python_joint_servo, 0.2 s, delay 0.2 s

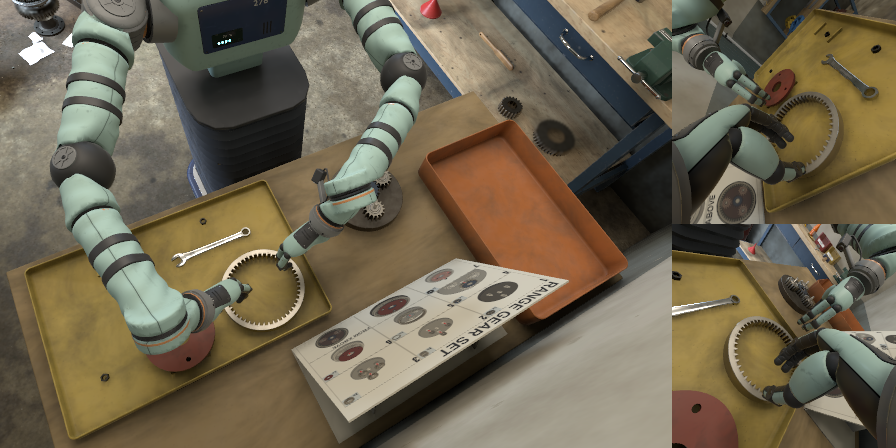R joints 78 48 -51 45 150 -114 -50, 601 -254 91, 0 0 -100, -20 98 0, 28, tips 13 19 105, 20 60 105, 6 59 105. L joints 91 20 -67 59 116 -68 -8, 570 -101 90, 0 0 -100, -20 98 0, 28, tips 13 -19 105, 20 -59 106, 5 -60 105. Torso joints 227. Base. Camera 828 -257 890, -32 29 -90, 47 88 12
right.servo_j([1.369, 0.833, -0.897, 0.792, 2.610, -1.987, -0.879])
right.gripper.move(0.028)
right.move_thumb(0.013, 0.019, 0.105)
right.move_index(0.020, 0.060, 0.105)
right.move_middle(0.006, 0.059, 0.105)
left.servo_j([1.591, 0.352, -1.168, 1.032, 2.022, -1.180, -0.143])
left.gripper.move(0.028)
left.move_thumb(0.013, -0.019, 0.105)
left.move_index(0.020, -0.059, 0.106)
left.move_middle(0.005, -0.060, 0.105)
torso.move(0.227)
base.move(0.000, 0.000, 0.000)

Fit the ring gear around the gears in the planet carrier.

right.servo_j([1.339, 0.815, -0.890, 0.779, 2.578, -1.958, -0.918])
right.move_middle(0.006, 0.060, 0.105)
left.servo_j([1.555, 0.344, -1.171, 1.033, 1.990, -1.151, -0.174])
left.move_middle(0.005, -0.059, 0.105)
